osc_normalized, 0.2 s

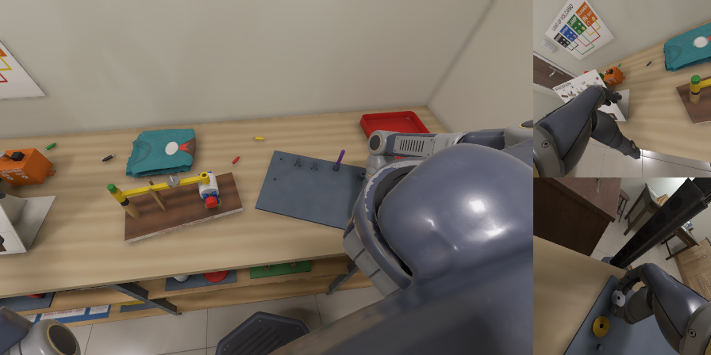R 187 -482 23, 0 0 -100, -69 72 0, 26, tips 15 23 124, 24 64 125, 6 64 125, -10 40 60, -21 40 54. L 572 264 259, 0 0 -100, -100 0 0, 96, tips 15 12 123, 21 -106 124, 4 -106 125, -13 -107 122, -28 -104 102. Base. Camera 93 -44 674, 49 -34 -80, -57 -82 0

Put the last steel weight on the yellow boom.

[0.000, 0.004, 0.044, 0.000, 0.000, 0.000, 0.77, 0.000, 0.000, 0.000, 0.000, 0.000, 0.000, 0.000, 0.000, 0.000, 0.001, 0.006, -0.011, -0.004, -0.001, -0.010, 0.001, -0.002, 0.000, 0.000, 0.000, 0.000, -1.00, 0.000, 0.000, 0.000, 0.000, 0.000, 0.000, 0.000, 0.000, 0.000, 0.000, 0.000, 0.000, 0.000, 0.000, 0.000, 0.000, 0.000, 0.000]
